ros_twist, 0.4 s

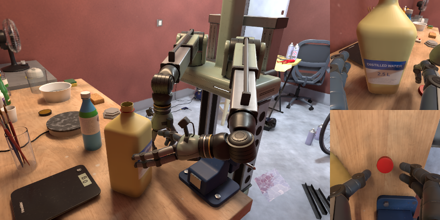R 570 230 56, 0 0 -100, -99 -11 0, 52, tips 0 -34 145, 12 34 146, -12 34 146. L 687 331 168, 47 -84 -26, -87 -49 0, 126, tips 0 76 145, 12 -74 147, -12 -74 147. Camera 982 762 529, -56 -71 -43, -79 62 1

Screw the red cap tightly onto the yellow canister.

right_twist: {linear: {x: -0.002, y: 0.000, z: -0.072}, angular: {x: 0.00, y: 0.00, z: 0.00}}
right_gripper: {position: 0.051}
right_thumb: {thumb_x: 0.000, thumb_y: 0.004, thumb_z: -0.001}
right_index: {index_x: 0.000, index_y: -0.008, index_z: 0.000}
right_middle: {middle_x: 0.000, middle_y: -0.007, middle_z: 0.000}
left_twist: {linear: {x: 0.056, y: -0.096, z: -0.031}, angular: {x: 0.00, y: 0.00, z: 0.00}}
left_gripper: {position: 0.126}
left_thumb: {thumb_x: 0.000, thumb_y: 0.000, thumb_z: 0.000}
left_index: {index_x: 0.000, index_y: 0.000, index_z: 0.000}
left_middle: {middle_x: 0.000, middle_y: 0.000, middle_z: 0.000}
